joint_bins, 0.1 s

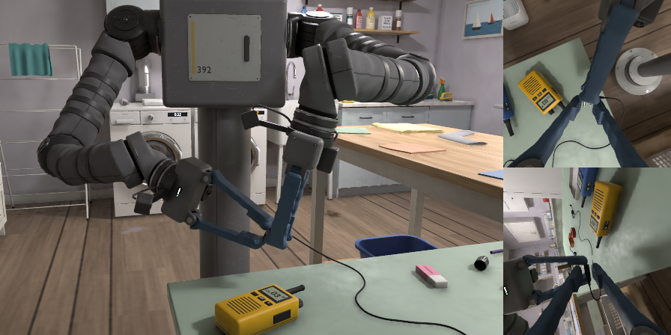R joints 31 23 -44 95 -123 45 -139, 598 50 81, 43 83 -37, -10 -36 -93, 18. L joints 71 24 -72 74 -130 102 -95, 610 80 80, -4 -25 -97, -94 33 -5, 22. Camera 1247 -8 322, -98 7 -21, 7 100 1

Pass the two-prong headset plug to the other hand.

129 128 128 128 129 129 128 37 128 128 128 128 128 128 128 30
